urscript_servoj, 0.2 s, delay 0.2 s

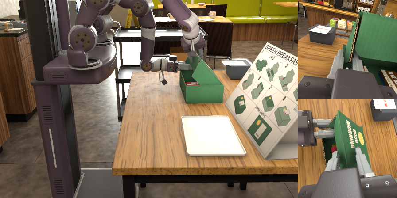R joints -10 24 26 89 -117 -36 43, 520 10 173, 23 58 -78, 96 1 29, 38. L joints -19 29 70 85 19 -90 1, 516 110 101, 100 1 -6, 1 -100 0, 20. Torso joints 684. Base. Camera 333 -1335 520, -2 92 -38, 100 2 -2
servoj([-0.1705, 0.4120, 0.4588, 1.5468, -2.0491, -0.6363, 0.7552]) # right
rq_move(151) # right
servoj([-0.3335, 0.5036, 1.2226, 1.4794, 0.3389, -1.5722, 0.0229]) # left
rq_move(200) # left
set_torso([0.684])
set_base([0.000, 0.000, 0.0000])

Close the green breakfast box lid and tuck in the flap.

servoj([-0.1710, 0.4152, 0.4568, 1.5453, -2.0530, -0.6370, 0.7613]) # right
rq_move(155) # right
servoj([-0.2943, 0.4635, 1.2749, 1.5415, 0.2258, -1.6452, 0.0327]) # left
